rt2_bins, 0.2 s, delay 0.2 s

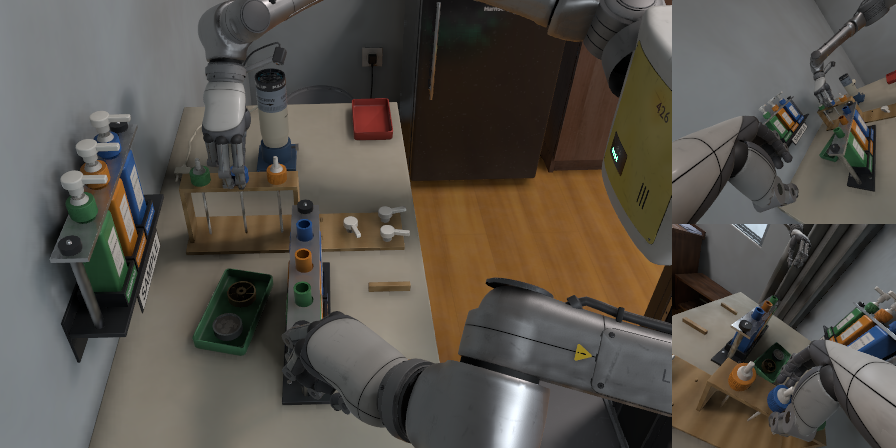R 734 -117 951, 0 3 -100, 8 100 3, 41, tips 14 22 134, 26 79 136, 7 79 135, -11 44 71. L 587 393 1064, 30 -30 -91, -64 64 -42, 30, tips 15 -28 134, 26 -73 135, 7 -74 135, -11 -43 71. Base. Camera 575 807 1638, 0 -75 -66, -100 2 -2

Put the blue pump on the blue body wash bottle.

0 128 128 128 128 128 128 185 129 134 127 128 126 128 128 126 128 128 128 128 128 128 128 128 128 128 181 128 128 128 128 128 128 128 128 128 128 128 128 128 128 128
